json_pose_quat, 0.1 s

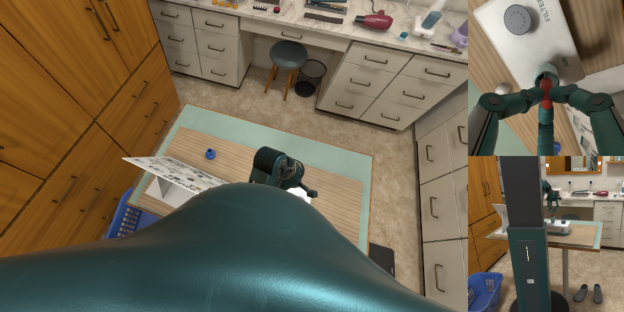R 347 -108 206, 0 0 -100, -40 92 0, 8, tips 0 -12 152, 12 7 152, -10 6 151. Base. Head 9 63. Camera 92 10 894, 45 7 -89, 15 -99 0
{"arm": {"position": [0.347, -0.108, 0.206], "rotation": [0.002, 0.206, -0.979, -0.002], "gripper": 0.008, "thumb": [0.000, -0.012, 0.152], "index": [0.012, 0.007, 0.152], "middle": [-0.010, 0.006, 0.151]}, "base": [0.000, 0.000, 0.000], "head": [0.150, 1.098]}

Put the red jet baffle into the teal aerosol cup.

{"arm": {"position": [0.347, -0.108, 0.198], "gripper": 0.000, "thumb": [0.000, -0.004, 0.148], "index": [0.002, 0.002, 0.147], "middle": [-0.001, 0.002, 0.147]}}
